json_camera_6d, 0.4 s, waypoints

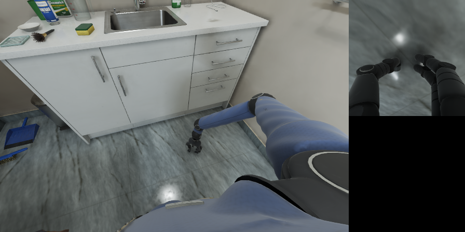R 176 306 1246, 1 64 77, 89 34 -30, 36, tips 0 -30 176, 15 29 178, -15 28 178. Base. Head -18 50. Camera 1188, 0 -64 -77
{"arm": {"position": [0.176, 0.306, 1.246], "rotation": [0.453, -0.687, 0.569, 0.892, 0.344, -0.295], "gripper": 0.036, "thumb": [0.000, -0.030, 0.176], "index": [0.015, 0.029, 0.178], "middle": [-0.015, 0.028, 0.178]}, "base": [0.000, 0.000, 0.000], "head": [-0.307, 0.867]}

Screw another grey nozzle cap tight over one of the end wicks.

{"arm": {"position": [0.157, 0.316, 1.221], "rotation": [0.453, -0.688, 0.567, 0.892, 0.344, -0.294], "gripper": 0.036, "thumb": [0.000, -0.030, 0.176], "index": [0.015, 0.029, 0.178], "middle": [-0.015, 0.029, 0.178]}, "base": [0.000, 0.000, 0.000], "head": [-0.309, 0.867]}
